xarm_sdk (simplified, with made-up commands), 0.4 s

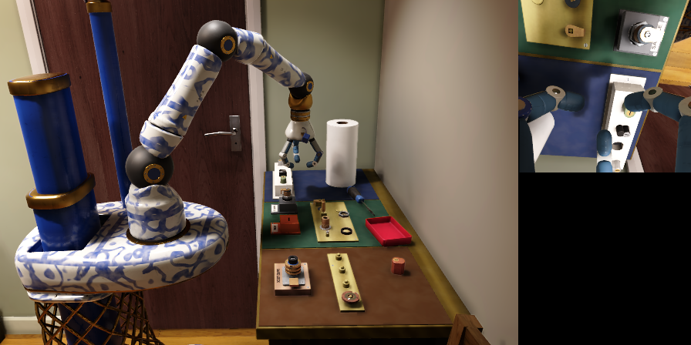R 433 304 113, -3 1 -100, -93 38 3, 47, tips 0 -32 133, 27 16 133, -28 16 134. Base. Camera 368 -919 554, -5 93 -35, 100 4 -4
arm.set_servo_cartesian([433.2, 303.8, 113.1, 178.5, -0.2, -112.1])
arm.set_gripper_position(284)
arm.move_thumb(0.0, -31.9, 133.3)
arm.move_index(27.2, 15.7, 133.5)
arm.move_middle(-27.7, 15.6, 133.7)
base.move(0.0, 0.0, 0.0)

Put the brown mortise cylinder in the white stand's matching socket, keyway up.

arm.set_servo_cartesian([479.2, 208.5, 112.9, 179.5, -0.6, -130.4])
arm.set_gripper_position(291)
arm.move_thumb(0.0, -32.3, 133.4)
arm.move_index(27.8, 16.2, 133.9)
arm.move_middle(-28.4, 16.1, 134.1)
base.move(0.1, 0.1, 0.0)
